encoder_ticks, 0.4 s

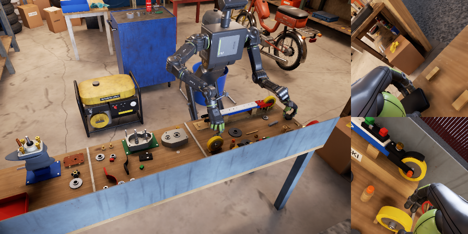R joints 84 54 -95 79 69 -47 34, 616 -345 144, -1 1 -100, 100 1 -1, 39, tips 15 20 124, 24 73 125, 6 74 125, -10 40 66, -21 39 59. L joints 36 1 -12 69 -30 -101 81, 563 261 30, -1 0 -100, -21 -98 0, 33, tips 15 -22 124, 24 -70 125, 6 -70 125, -9 -41 57, -21 -40 52. Torso joints 442. Base. Camera 1489 -961 1089, -71 29 -64, 37 93 1
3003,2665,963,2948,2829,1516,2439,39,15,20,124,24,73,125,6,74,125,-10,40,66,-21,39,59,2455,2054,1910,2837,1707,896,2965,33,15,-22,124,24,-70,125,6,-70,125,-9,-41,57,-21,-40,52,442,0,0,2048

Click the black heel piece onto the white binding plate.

3004,2666,964,2949,2828,1516,2439,39,15,20,124,24,73,125,6,74,125,-10,40,65,-21,39,59,2433,2045,1820,3000,1764,878,2773,19,17,-42,119,23,-60,123,5,-60,122,-10,-43,56,-21,-41,51,442,0,0,2048
